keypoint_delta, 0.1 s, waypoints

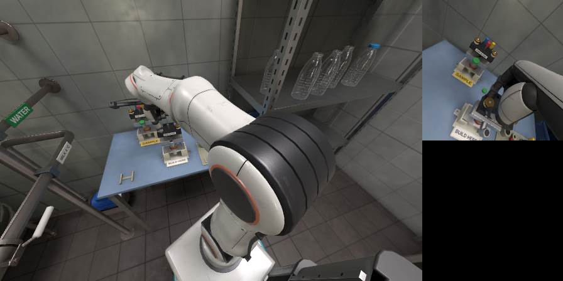R -254 433 533, 0 100 0, -31 0 95, 8, tips 14 46 177, 28 87 179, 9 64 99, -14 59 89, -31 58 80. Base. Camera 1461, 0 70 71, 100 0 0

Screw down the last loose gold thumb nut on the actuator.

R500500500498499507503499492t508498500i495501500m500500500l500500500 B500500500
